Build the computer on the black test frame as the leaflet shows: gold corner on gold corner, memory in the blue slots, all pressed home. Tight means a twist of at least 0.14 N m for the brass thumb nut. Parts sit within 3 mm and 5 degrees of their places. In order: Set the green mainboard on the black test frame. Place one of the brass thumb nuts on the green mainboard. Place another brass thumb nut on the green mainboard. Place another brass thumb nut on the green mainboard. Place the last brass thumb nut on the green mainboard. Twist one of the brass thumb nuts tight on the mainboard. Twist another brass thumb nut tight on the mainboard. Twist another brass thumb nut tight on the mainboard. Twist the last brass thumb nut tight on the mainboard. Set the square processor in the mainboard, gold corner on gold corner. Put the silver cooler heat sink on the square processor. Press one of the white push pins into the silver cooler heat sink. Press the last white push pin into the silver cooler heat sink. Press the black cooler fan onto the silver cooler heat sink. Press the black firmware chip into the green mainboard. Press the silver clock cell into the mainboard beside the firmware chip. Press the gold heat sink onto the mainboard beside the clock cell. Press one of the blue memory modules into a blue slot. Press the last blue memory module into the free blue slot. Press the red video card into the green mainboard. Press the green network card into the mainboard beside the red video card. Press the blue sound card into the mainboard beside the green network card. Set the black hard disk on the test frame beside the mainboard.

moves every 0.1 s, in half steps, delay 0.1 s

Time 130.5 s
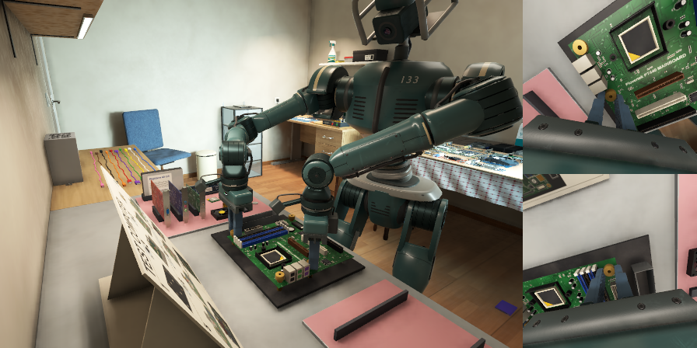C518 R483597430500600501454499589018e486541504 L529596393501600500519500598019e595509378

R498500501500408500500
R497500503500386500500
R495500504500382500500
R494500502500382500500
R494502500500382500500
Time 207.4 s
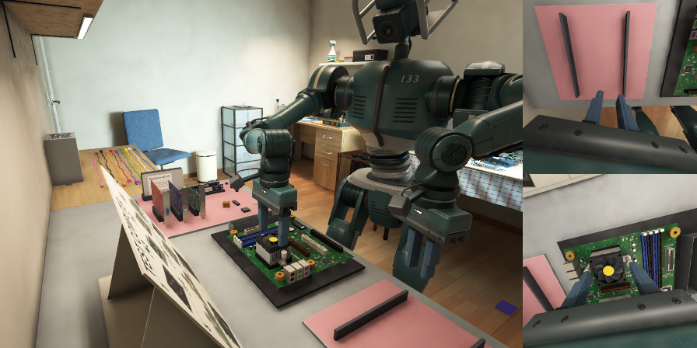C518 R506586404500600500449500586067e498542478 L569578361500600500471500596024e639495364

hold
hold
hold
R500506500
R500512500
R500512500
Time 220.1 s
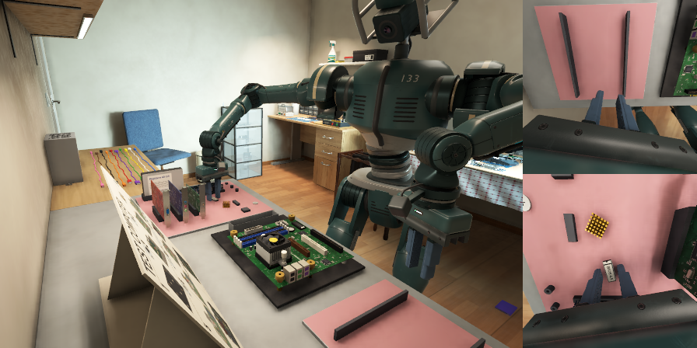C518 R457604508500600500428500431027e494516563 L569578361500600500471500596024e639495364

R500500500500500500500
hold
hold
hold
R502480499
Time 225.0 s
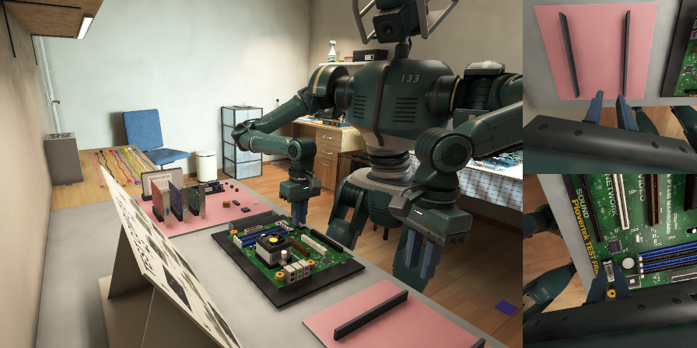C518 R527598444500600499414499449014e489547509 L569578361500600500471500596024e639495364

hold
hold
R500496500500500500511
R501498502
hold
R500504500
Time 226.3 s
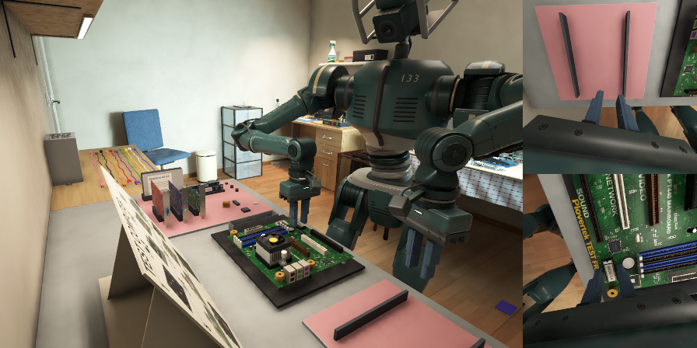C518 R527598444500600499414500449025e489547509 L569578361500600500471500596024e639495364

R488456524500486500500
R476464547500470500500
R465484568500454500500
R459506584502446499500
R456516592502442499500
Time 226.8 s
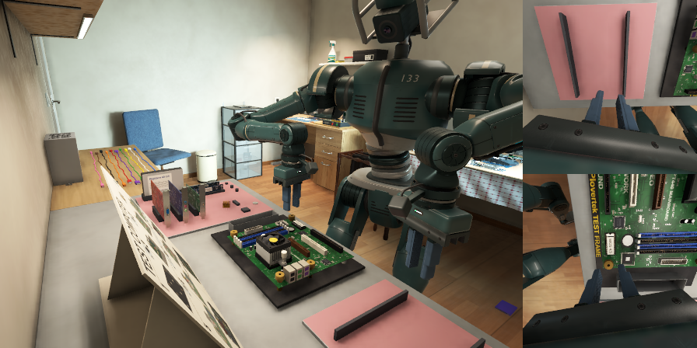C518 R521590455500600499430499429029e485540518 L569578361500600500471500596024e639495364

R455516590500440500500
R455516590500438500500
R455516590500440500500
R455516590500440500500
R455516590500440500500
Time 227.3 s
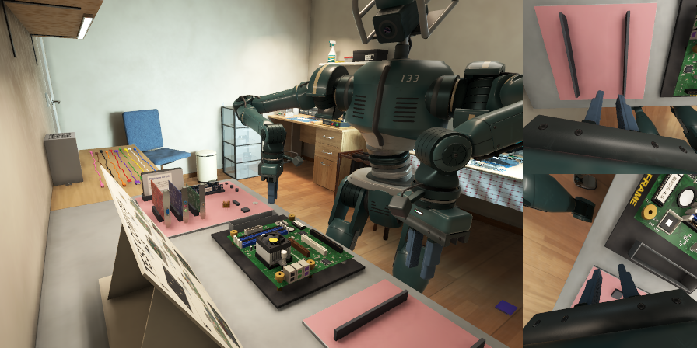C518 R508594480500600499477500403029e487527548 L569578361500600500471500596024e639495364

R456514587500440500500
R460514581500444500500
R468512563500456500500
R476508542500470500500
R489504520500486500500
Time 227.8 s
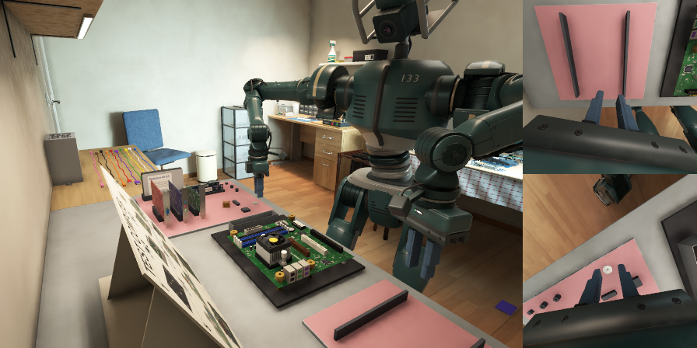C518 R498597500500600500524500403029e497511567 L569578361500600500471500596024e639495364

hold
R500500500
hold
R500502500
R497512497
R494522496
R493528494
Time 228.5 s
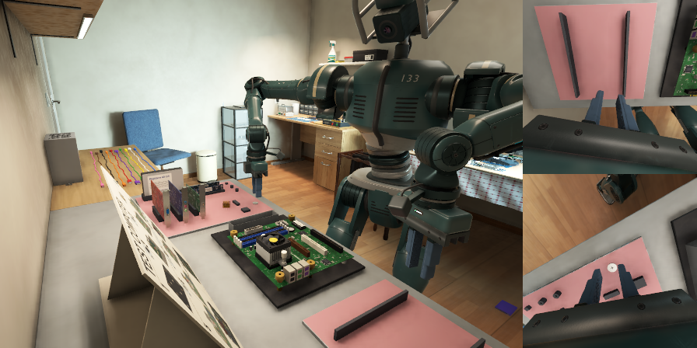C518 R497599501500600500528500404029e498510568 L569578361500600500471500596024e639495364

R493528494
R497524497
R499516498500498500500
R500508500
hold
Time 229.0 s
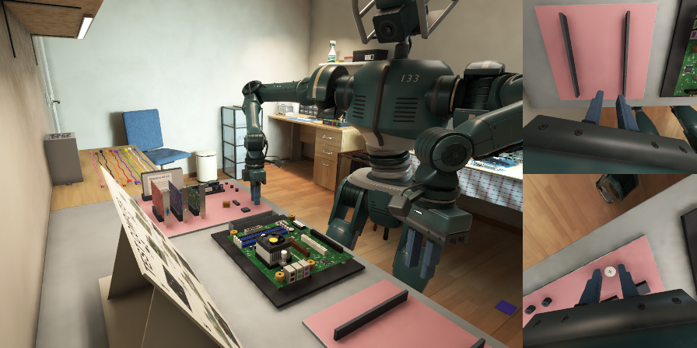C518 R495605500500600500528500404029e496514566 L569578361500600500471500596024e639495364

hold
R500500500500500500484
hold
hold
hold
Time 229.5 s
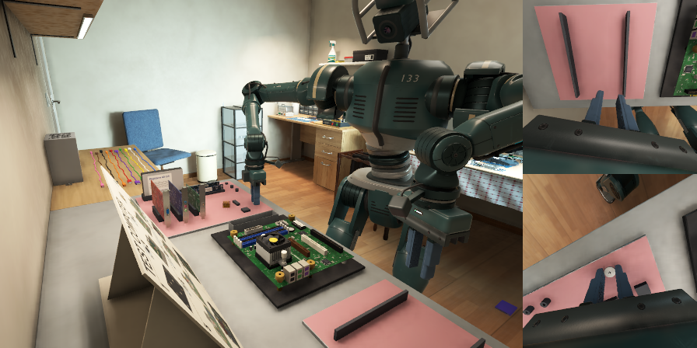C518 R495606500500600500529500404019e496514566 L569578361500600500471500596024e639495364

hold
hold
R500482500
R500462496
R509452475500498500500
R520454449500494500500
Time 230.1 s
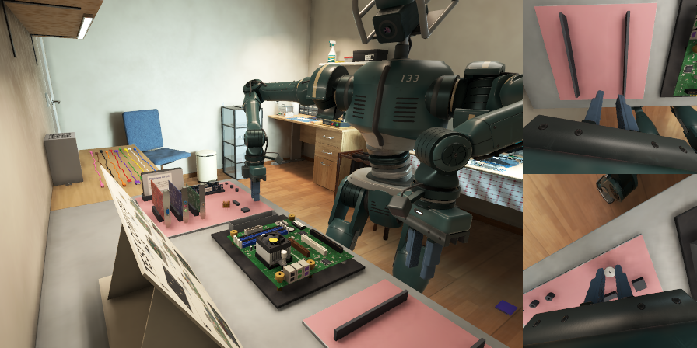C518 R496600499500600500529500404019e496512567 L569578361500600500471500596024e639495364

R529468423500490500500
R534486410500490500500e457558427
R536496405500490500500e456560408
R536498405500488500500
R536496405500488500500
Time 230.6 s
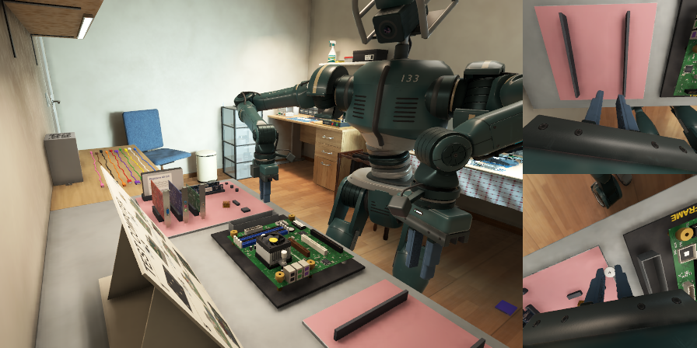C518 R504595478501600500537500407018e488524552 L569578361500600500471500596024e639495364

R536496403500488500500
R536496403498490501500
R536496405498490501500
R537496407498488501500
R535496412500488500500
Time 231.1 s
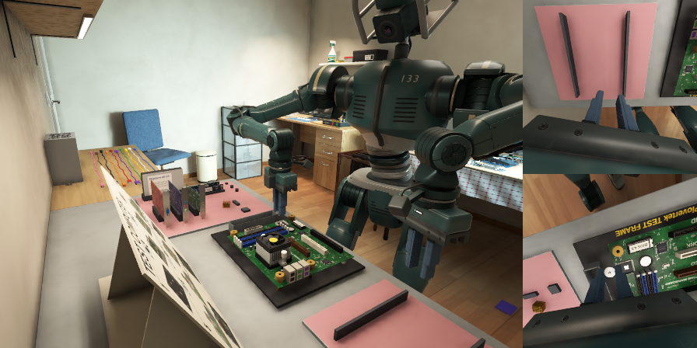C518 R515594452501600500546500411018e484536523 L569578361500600500471500596024e639495364

R526498431500492500500
R518498454500496500500
R508500477
hold
R500500500
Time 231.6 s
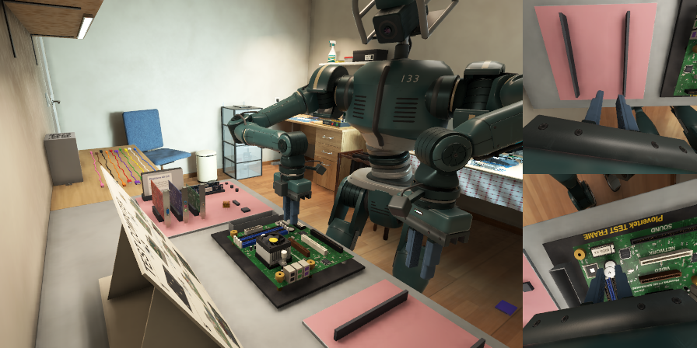C518 R520593438501600501551500414018e486540505 L569578361500600500471500596024e639495364

hold
R500502500
R500514500
R501528502500498500500
R501528502
R500520500
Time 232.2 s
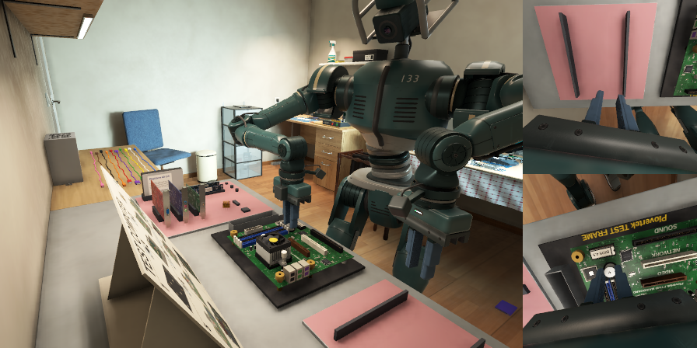C518 R520597439501600501551500414018e486541505 L569578361500600500471500596024e639495364

R499512498
hold
hold
R501506502501500502510
R501506502501500502506
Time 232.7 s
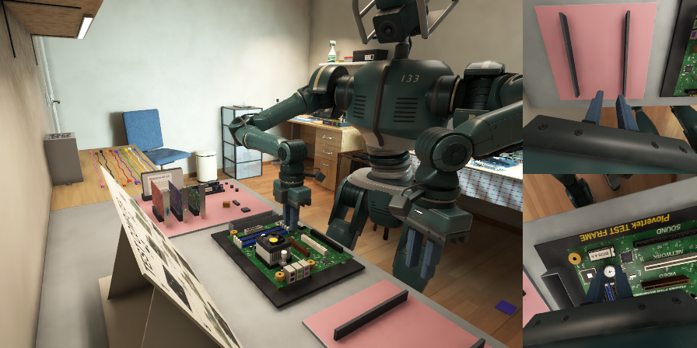C518 R520598438501600500551500414018e487541505 L569578361500600500471500596024e639495364

hold
hold
R500502500
R500494500
R500484500500500500488
R500484500
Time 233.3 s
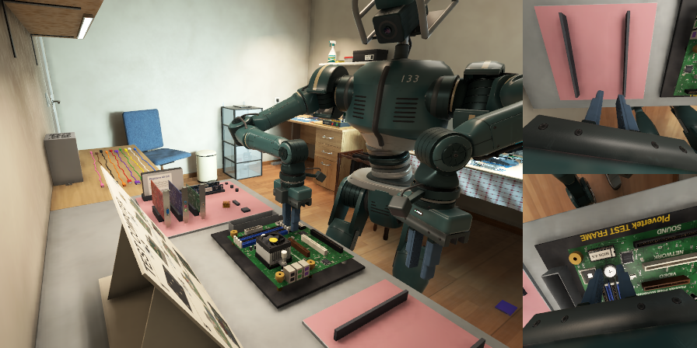C518 R520598439500600500551500414020e487541505 L569578361500600500471500596024e639495364

R500492500
hold
hold
R500504500
R500508500
R500512500
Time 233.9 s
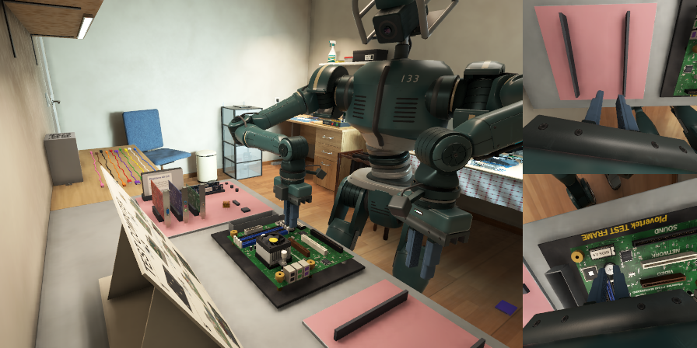C518 R520596439500600500551500414012e486541505 L569578361500600500471500596024e639495364

R500510500
R500506500
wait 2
R500510500
R500516500
R501522502
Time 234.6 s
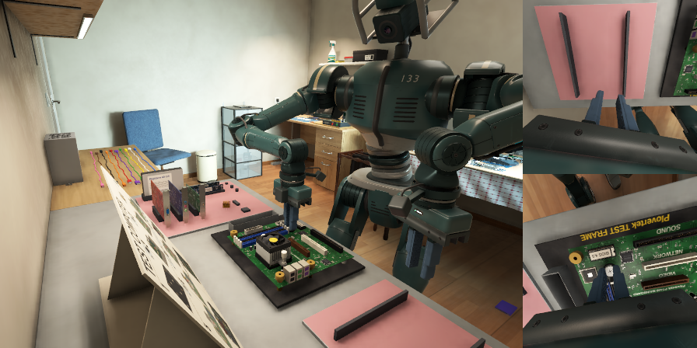C518 R520598439500600500551500414012e487541505 L569578361500600500471500596024e639495364

R501528502
hold
R500524500
R500514500
R500504500
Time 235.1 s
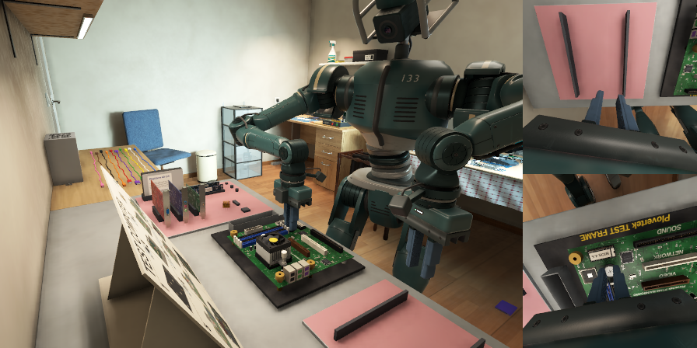C518 R520598439499600500552500414013e487541505 L569578361500600500471500596024e639495364

R500502500
hold
R500502500
hold
R500498500
R500480500
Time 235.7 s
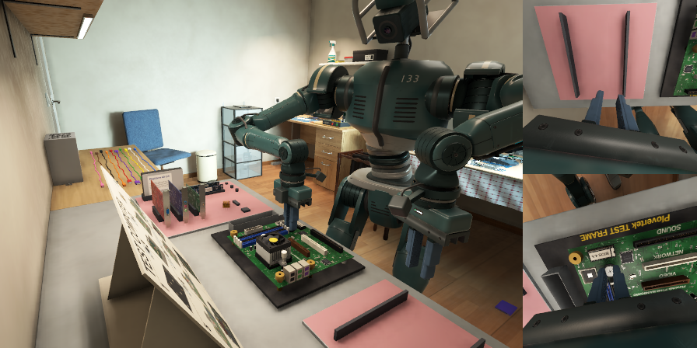C518 R520598438500600500551500414012e487541505 L569578361500600500471500596024e639495364

R496460506500502500523
R475456530500508500500
R454468556500514500500
R437488573499518498500
R432506582499522498500
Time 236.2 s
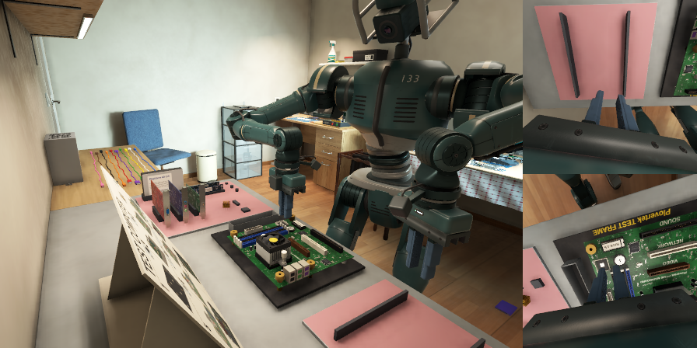C518 R515590444500600500547500412012e484537512 L569578361500600500471500596024e639495364

R429514585502522499500
R429514585502522499500
R427512586500522500500
R427512584500522500500
R427514584500522500500
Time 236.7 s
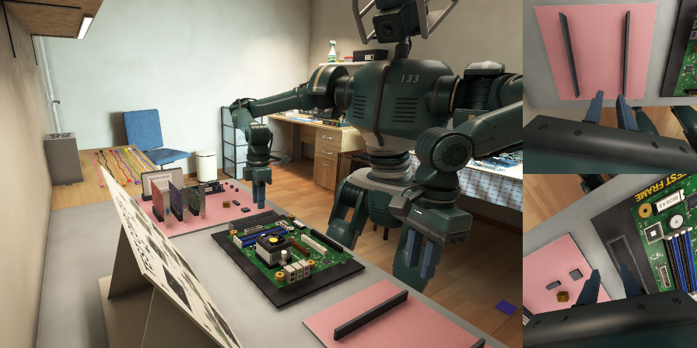C518 R496592467501600500528500404035e485529540 L569578361500600500471500596024e639495364

R428514584500520500500
R428514584501520502500
R433512579503520501500
R446510563502516499500
R464506543500512500500
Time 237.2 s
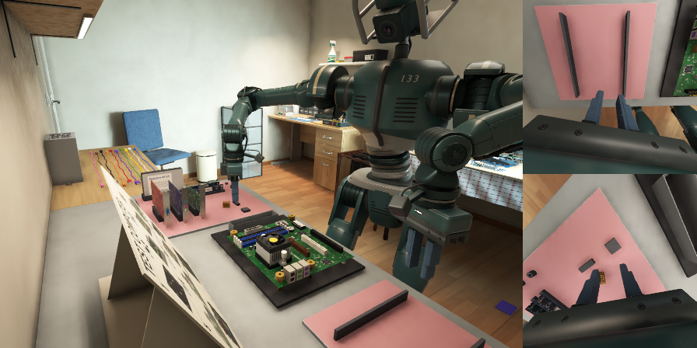C518 R478595487500600500511500401035e491518559 L569578361500600500471500596024e639495364

R481504523
hold
hold
hold
hold
R497510497500502500500
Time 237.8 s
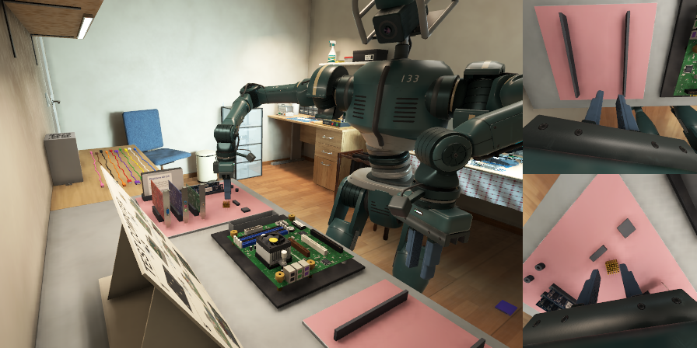C518 R472597495500600500504500400035e493516562 L569578361500600500471500596024e639495364

R491522495
R491528495500502500500
R497528497
R499524498
R500518500
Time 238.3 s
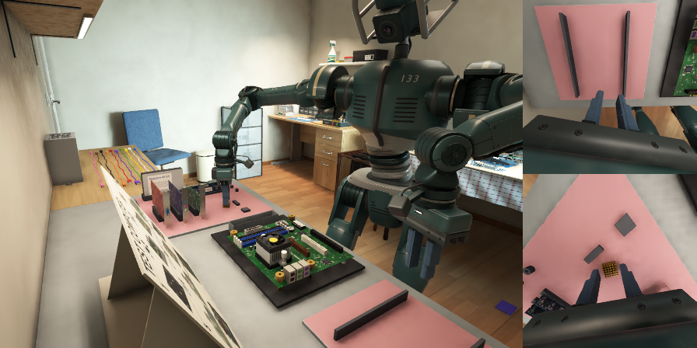C518 R470602494500600500503500400035e492518560 L569578361500600500471500596024e639495364

hold
R500502500
hold
R500500500500500500464
hold
hold
